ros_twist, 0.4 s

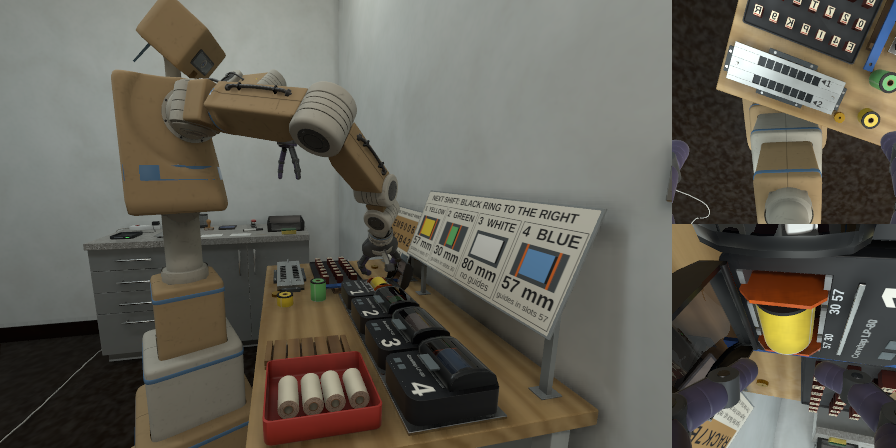R 460 -349 97, 41 49 -77, -87 47 -16, 38, tips 0 -26 146, 0 29 147. L 347 -4 363, 0 0 -100, 0 -100 0, 126, tips 0 75 146, 0 -74 147. Base. Camera -91 -974 367, 54 83 -16, 84 -55 -1

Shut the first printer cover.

right_twist: {linear: {x: 0.043, y: -0.014, z: 0.087}, angular: {x: -0.04, y: 0.45, z: -1.46}}
right_gripper: {position: 0.019}
right_thumb: {thumb_x: 0.000, thumb_y: 0.009, thumb_z: 0.000}
right_index: {index_x: 0.000, index_y: -0.012, index_z: -0.001}
left_twist: {linear: {x: 0.000, y: 0.000, z: 0.000}, angular: {x: 0.00, y: 0.00, z: 0.00}}
left_gripper: {position: 0.126}
left_thumb: {thumb_x: 0.000, thumb_y: 0.000, thumb_z: 0.000}
left_index: {index_x: 0.000, index_y: 0.000, index_z: 0.000}
cmd_vel: {linear: {x: 0.000, y: 0.000}, angular: {z: 0.000}}
